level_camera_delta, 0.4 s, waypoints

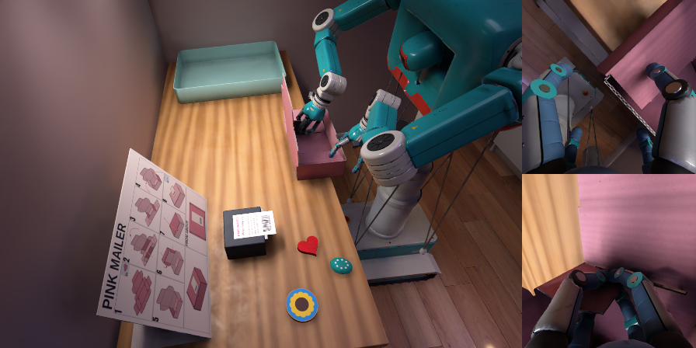R 114 770 902, -47 88 -4, 69 33 -64, 4, tips 0 -8 122, 7 0 123, 0 9 123, -8 0 123. L 253 739 721, -33 94 -2, -93 -33 -17, 113, tips 0 63 124, 63 0 123, 0 -63 123, -65 0 123. Base. Camera 795, -4 75 66, 100 6 0

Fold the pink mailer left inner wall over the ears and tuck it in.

R501457498500500497522t500485500i516500499m500515499r484500499 L499500473494547494496t500496501i500500500m500500500r502500500
